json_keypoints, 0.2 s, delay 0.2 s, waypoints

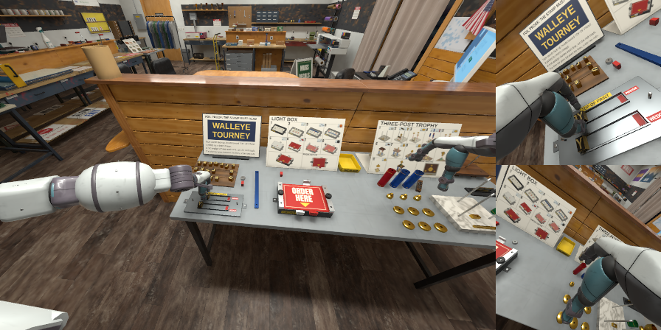R 620 -559 293, 0 0 -100, 100 0 0, 119, tips 21 -14 152, 30 130 154, 6 130 155. L 615 275 46, 0 0 -100, -100 -5 0, 15, tips 21 -33 154, 23 -83 155, 9 -54 93. Base. Head 7 42. Camera 134 10 689, 74 9 -67, 12 -99 0
{"right": {"points": [619.9, -559.3, 412.5, 550.5, -559.3, 292.5, 689.5, -559.3, 292.6], "thumb": [21.3, -13.6, 151.9], "index": [29.9, 129.6, 153.6], "middle": [5.8, 130.3, 154.5]}, "left": {"points": [615.4, 275.1, 165.8, 597.8, 274.4, 45.8, 632.9, 276.1, 45.8], "thumb": [21.1, -33.1, 153.6], "index": [23.4, -83.3, 155.4], "middle": [8.5, -54.2, 92.8]}, "base": [0.0, 0.0, 0.000], "head": [0.123, 0.733]}

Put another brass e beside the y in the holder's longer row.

{"right": {"points": [619.6, -558.8, 411.8, 550.1, -558.7, 291.8, 689.1, -558.8, 291.8], "thumb": [21.2, -13.5, 151.9], "index": [30.0, 129.5, 153.6], "middle": [5.7, 130.2, 154.5]}, "left": {"points": [624.4, 285.2, 185.8, 606.5, 284.7, 65.9, 641.5, 286.1, 65.8], "thumb": [21.5, -32.7, 153.5], "index": [23.8, -83.2, 155.4], "middle": [8.5, -54.0, 93.4]}, "base": [-0.3, -0.2, 0.000]}
